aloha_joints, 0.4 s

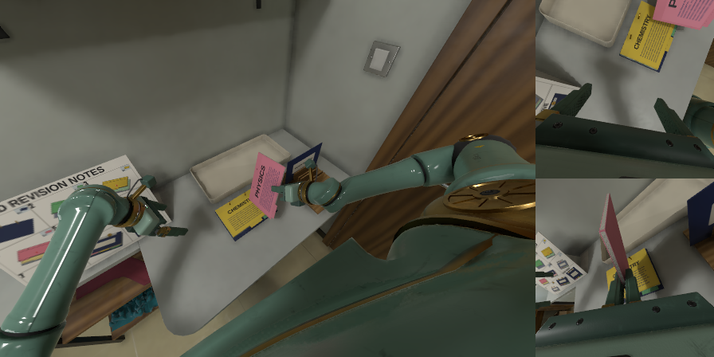R joints 40 73 -84 126 -8 -42 130, 417 -257 179, 78 30 -55, 4 -90 -43, 5. L joints 37 21 -38 98 83 -107 5, 478 81 186, 15 -41 -90, -95 -30 -2, 110. Torso joints 408. Base. Head -31 50. Camera 110 -40 681, 55 -33 -77, -51 -86 0
[0.646, 0.364, -0.659, 1.718, 1.454, -1.860, 0.084, 1.00, 0.700, 1.277, -1.458, 2.204, -0.147, -0.736, 2.273, 0.05, 0.408, 0.000, 0.000, 0.000, -0.537, 0.872]

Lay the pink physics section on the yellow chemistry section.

[0.645, 0.364, -0.659, 1.719, 1.453, -1.860, 0.083, 1.00, 0.278, 1.117, -1.125, 2.013, -0.793, -0.553, 2.976, 0.00, 0.409, 0.000, 0.000, 0.000, -0.537, 0.872]
